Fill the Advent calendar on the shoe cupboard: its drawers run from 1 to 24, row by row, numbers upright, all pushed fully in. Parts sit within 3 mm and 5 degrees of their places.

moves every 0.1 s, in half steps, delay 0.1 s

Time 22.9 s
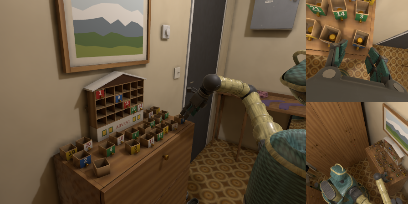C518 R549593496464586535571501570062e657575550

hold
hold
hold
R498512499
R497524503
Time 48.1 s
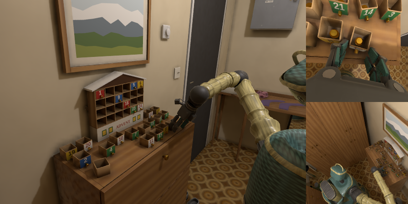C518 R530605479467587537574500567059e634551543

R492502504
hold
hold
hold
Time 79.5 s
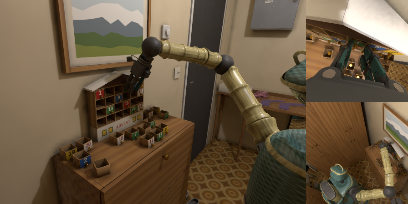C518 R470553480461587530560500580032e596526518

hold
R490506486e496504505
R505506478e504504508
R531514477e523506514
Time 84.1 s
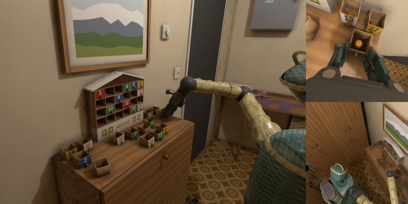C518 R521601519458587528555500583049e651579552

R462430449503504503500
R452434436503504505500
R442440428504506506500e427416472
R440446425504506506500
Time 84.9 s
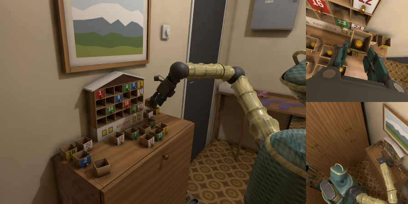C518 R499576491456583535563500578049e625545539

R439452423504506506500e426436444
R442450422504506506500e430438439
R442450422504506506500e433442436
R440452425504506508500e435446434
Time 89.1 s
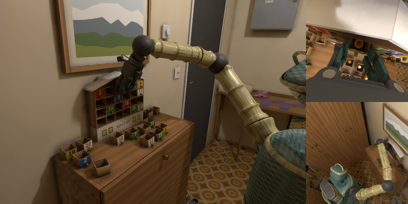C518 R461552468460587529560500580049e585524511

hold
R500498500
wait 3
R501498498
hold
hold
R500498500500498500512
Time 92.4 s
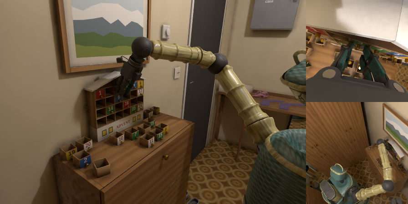C518 R460554468460587529560501580029e584525512

hold
R504500495e501504503
R519502487e509502505
R546510477e525498513
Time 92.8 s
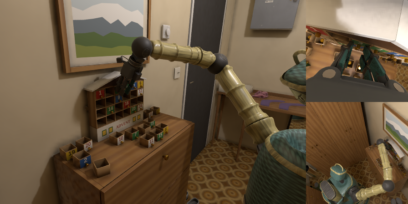C518 R460554468460587529559500580029e584525512

R568518474500500500530e540498520
R582538483500502500500e551506532
R589554494e558514540
R590560501e559520543
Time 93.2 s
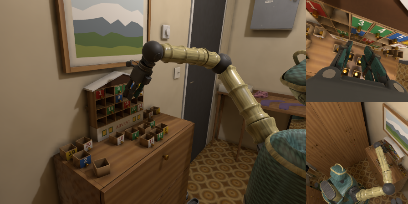C518 R473558463459586530560500580045e592525516

R592562501499502497500e559524543
R590562501e556526540
R590562502501502498500e555528537
R590562502501504498500e556530535
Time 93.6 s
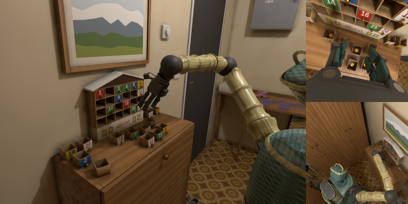C518 R492572464459586530560500580059e605530526

R588560502e554532535
R582556502499502497500e551530532
R573550501e546528528
R561542501e537526523
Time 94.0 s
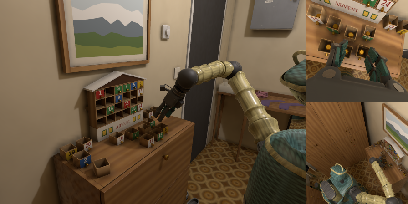C518 R511585464460586531562500579059e617537533

R548534501e528520516
R534524501499502497500e518514510
R522514499
R509506499
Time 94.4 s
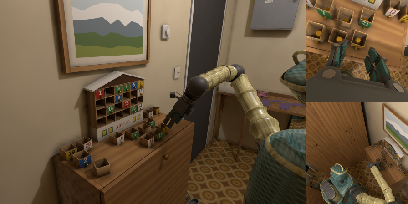C518 R522592465460586531562500578059e624541537

hold
hold
R496512501
R493524502
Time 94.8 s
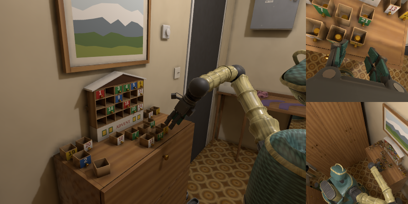C518 R523593465461587531562500578059e624542537

R485538506500502500500
R482546509
R479542512502502501500e479516508
R481528513
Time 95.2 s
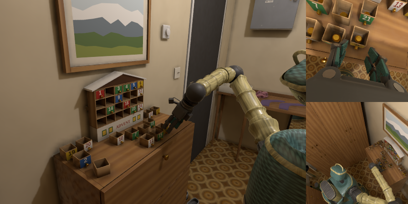C518 R520601466461587531563500577059e621543538

R484516511
R489506507500500500478
R493502502
R496500499
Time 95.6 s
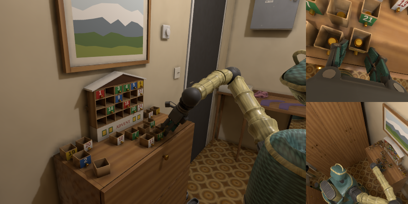C518 R517605469462587532564500577058e619545539

hold
hold
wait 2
R499488497
R499474497
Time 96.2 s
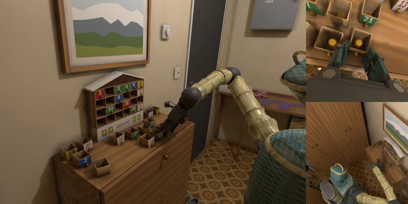C518 R516605469462587532564500577049e618545539

R499452497
R492436497e508482490
R474426489501502503500e488468479
R453426478503502503500e467454466
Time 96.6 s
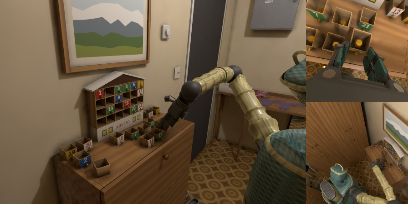C518 R516596468461587532564500577049e620542537

R433436467504504506500e447446455
R422448463506504506500e436450451
R417458464506504508500e431454448
R415462463506504508500e432460446
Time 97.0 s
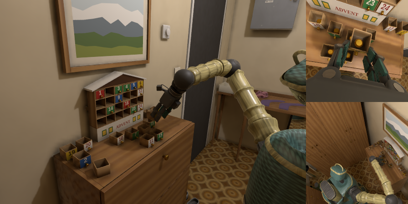C518 R503582462460585535566500575049e609532528

R416462461506502508500e432464444
R414464461506502508500e433466442
R414464461506504508500e435470442
R417466464506504508500e437476443
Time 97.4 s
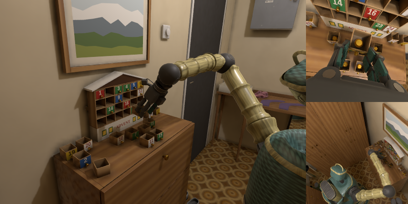C518 R484573454457581540568500574049e594523515

R423468470506502508500e445482450
R431474479504502508500
R442482489
R453488497503500505500
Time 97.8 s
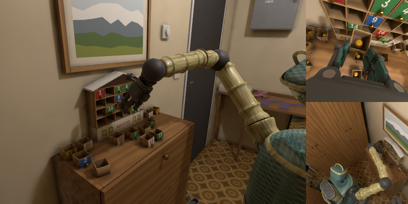C518 R468567448455578544570500572049e582519504

R468492506
R482496509
hold
hold
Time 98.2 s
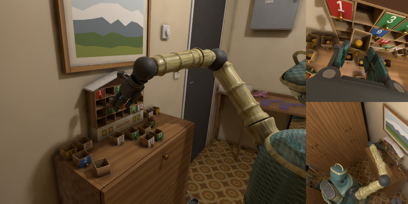C518 R460565448453577544570501572049e578518500

hold
hold
hold
R497500501e494506504
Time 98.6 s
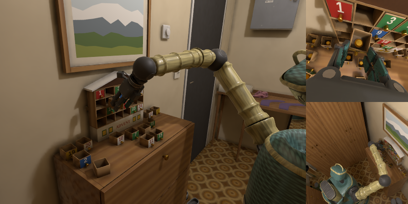C518 R460565448453576544570501572049e578518500

R494498504
R491498508498500499500
R493498508
R492500506
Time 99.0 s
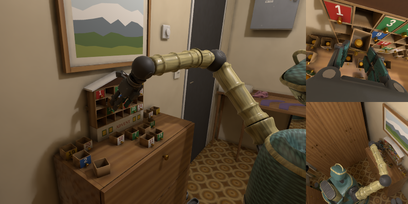C518 R459565450453577544570502572049e577519501

R492502504
R492506497
R495508496
R495508496
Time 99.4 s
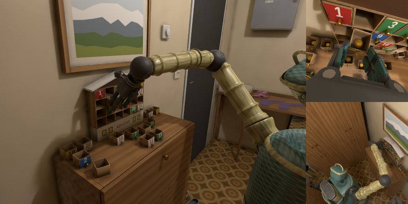C518 R457565450453577544570502572049e577520501

R494504498499496497500
R493500502497494495500
R492498506494492494500
R493498508494490494500
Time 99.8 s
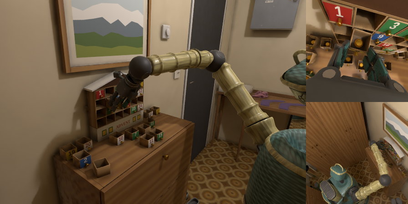C518 R457566451455578543569501572049e576520501

R494496504494490494500
R492496504494492494500
R494496506494492494500e495516515
R494496506494490494500
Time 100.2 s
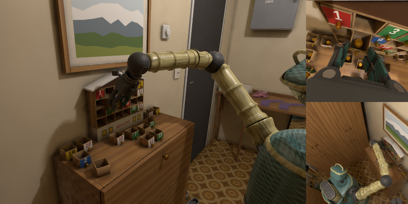C518 R456564452457582537565500576049e576522503

R493496508496492494500
R493496508496492494500
R496494507496492494500
R495494509495494496500
